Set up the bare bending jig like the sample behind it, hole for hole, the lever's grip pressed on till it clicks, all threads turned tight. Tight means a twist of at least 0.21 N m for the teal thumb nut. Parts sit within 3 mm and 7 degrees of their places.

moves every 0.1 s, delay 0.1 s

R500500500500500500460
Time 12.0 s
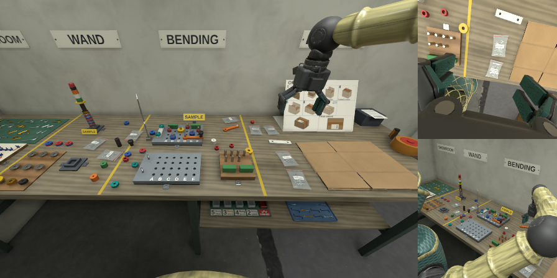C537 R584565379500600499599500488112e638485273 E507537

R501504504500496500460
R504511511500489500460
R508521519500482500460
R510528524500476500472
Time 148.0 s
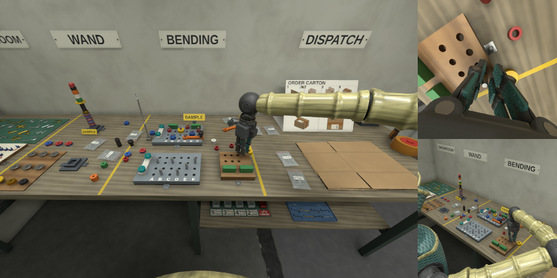C537 R542620391500600500572500570011e638539321 E507537

hold
hold
hold
R499488500
R496478500
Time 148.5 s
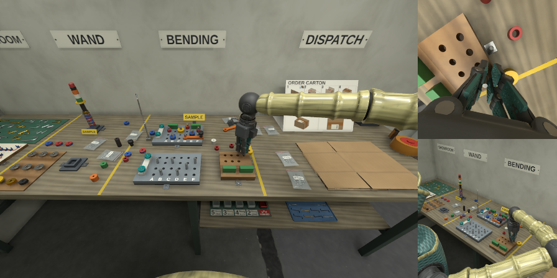C537 R542620391500600500572500570010e638539321 E507537

R481477499e488489505
R463482498e477491514
R453490498e468491520
R449494497e465492521
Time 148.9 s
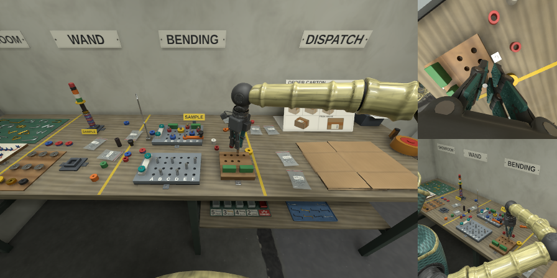C537 R532611390500600500572500570010e632534323 E507537

R449498496e464495521
R449499497e463496520
R449500497e462497519
R449500497e460497518
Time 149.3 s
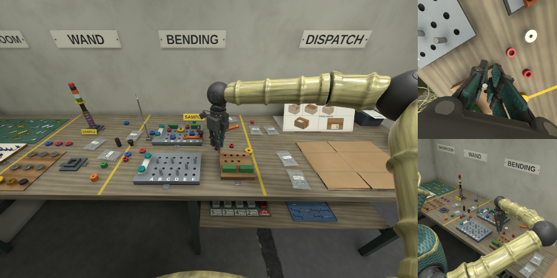C537 R506610389500600500572500570010e611531335 E507537

R450500497e460498517
R449500498e459500516
R449501497e458500514
R452502497e459500512
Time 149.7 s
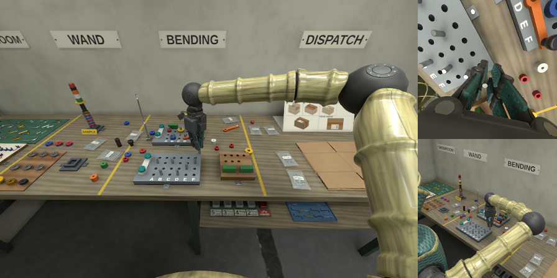C537 R484610388501600500572500570010e592530342 E507537

R459504497e465502510
R467506498e471504508
R479508499
R489508499
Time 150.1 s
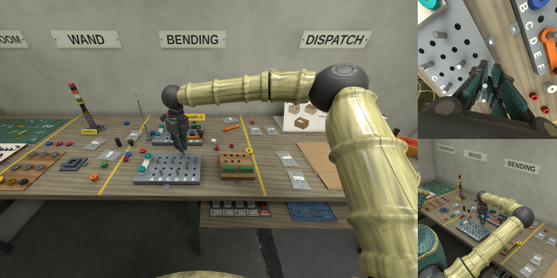C537 R470613387501600500572500570010e581531345 E507537

R496505500
R499501500
hold
hold
hold
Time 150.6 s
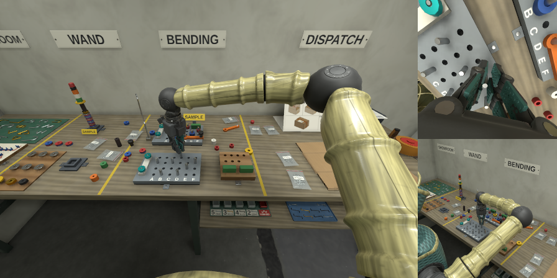C537 R468614387500600500572500570010e578532346 E507537

R500501500
R500502500
R500504500
R500504499
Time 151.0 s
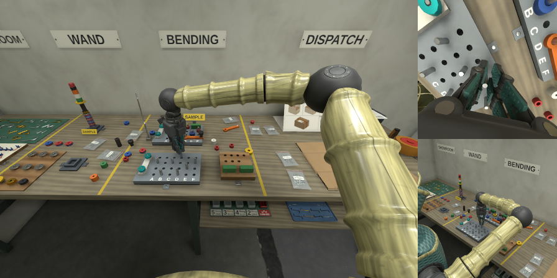C537 R468615387500600500572500570010e578533346 E507537

R500504499
R500504500
R500505500
R500505500
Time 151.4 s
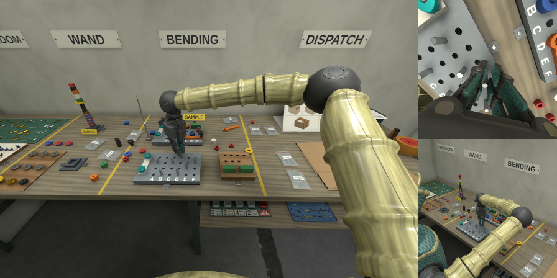C537 R468618387500600500572500570010e578533347 E507537

R499504500
R499504500
R500505500e501506502
R500504500
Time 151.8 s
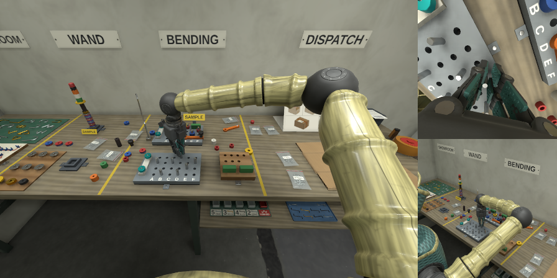C537 R468619387500600500572500570010e578534347 E507537

R500503500
hold
R500500500
hold
R500500500500500500510
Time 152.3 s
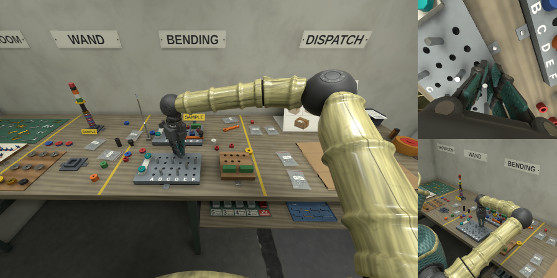C537 R468620387500600500572500570010e578535347 E507537

R500500500500500500508
hold
hold
R500498500
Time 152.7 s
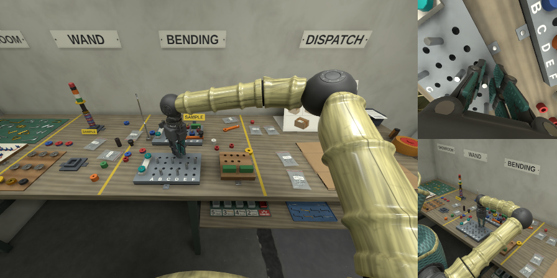C537 R468620387500600500572500570018e578535347 E507537

R502488500
R507477501500502500534
R524472503500510500500e522485490
R541474506500518500500e536485486
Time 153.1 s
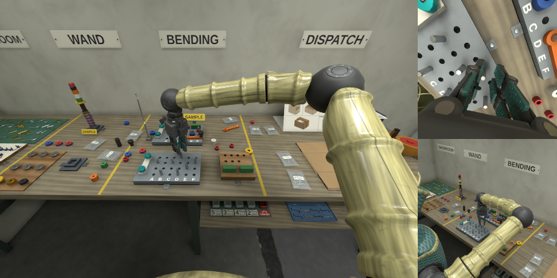C537 R471614388500600500574500567030e580532346 E507537

R554482508500522500500e544487483
R559489509499523500500e546490482
R561496510499524500500e546493481
R562501510500524500500e544496480
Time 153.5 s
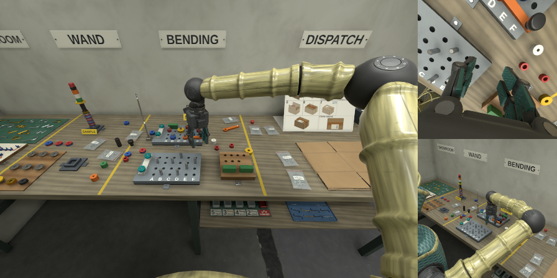C537 R498607392500600500594500534053e603526337 E507537

R561504509500524500500e542499480
R561506510500524500500e540501480
R561508510500524500500e538502479
R561509510499524500500e535503479
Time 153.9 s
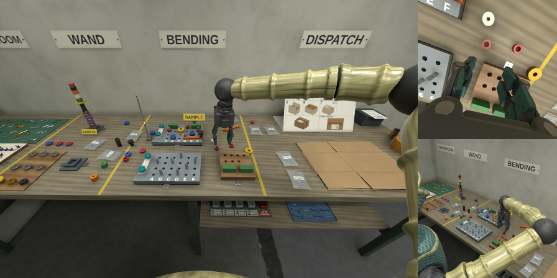C537 R522609396499600500600501503052e617526330 E507537

R558510509499523499500e532505481
R553514509500522499500e528506483
R543518507500518499500e522508487
R533520505500512500500
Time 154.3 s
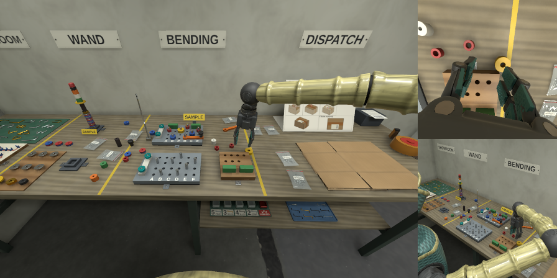C537 R549616400500600500594500466053e634529320 E507537

R519518503500506500500
R508514502
R501508500
R499502500
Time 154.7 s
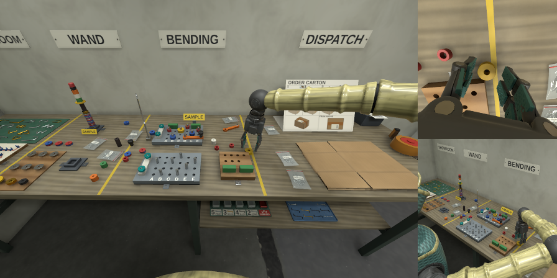C537 R554622401499600500592501460053e637531319 E507537

hold
hold
hold
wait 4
R498504498
